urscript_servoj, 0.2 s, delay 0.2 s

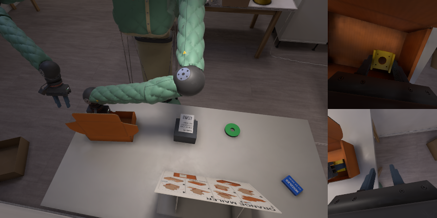R joints 73 75 -106 129 -134 58 -118, 581 -375 144, 34 4 -94, 11 -99 0, 40. L joints 76 9 -113 100 62 -70 107, 604 -168 48, 14 2 -99, 12 -99 0, 54. Torso joints 874. Base. Camera 1080 282 959, -56 -11 -82, -16 99 -3
servoj([1.2755, 1.3047, -1.8434, 2.2442, -2.3404, 1.0091, -2.0619]) # right
rq_move(162) # right
servoj([1.3237, 0.1548, -1.9783, 1.7369, 1.0795, -1.2239, 1.8701]) # left
rq_move(131) # left
set_torso([0.874])
set_base([0.000, 0.000, 0.0000])

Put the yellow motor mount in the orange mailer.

servoj([1.2941, 0.1456, -1.9968, 1.6987, 1.0546, -1.1974, 1.8632]) # left
rq_move(140) # left
set_base([0.000, 0.000, -0.0001])
